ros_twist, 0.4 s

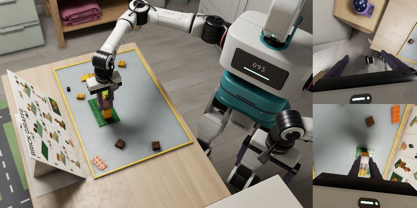R 454 -469 101, 0 0 -100, 88 -47 0, 31. L 473 181 285, 0 0 -100, 0 -100 0, 128. Base. Camera 1082 163 1193, -54 -33 -77, -58 81 6

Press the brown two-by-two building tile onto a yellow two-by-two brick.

right_twist: {linear: {x: 0.000, y: -0.001, z: 0.025}, angular: {x: 0.01, y: -0.01, z: 0.00}}
right_gripper: {position: 0.046}
left_twist: {linear: {x: 0.000, y: 0.000, z: 0.000}, angular: {x: 0.00, y: 0.00, z: 0.00}}
left_gripper: {position: 0.128}
cmd_vel: {linear: {x: 0.000, y: 0.000}, angular: {z: 0.000}}
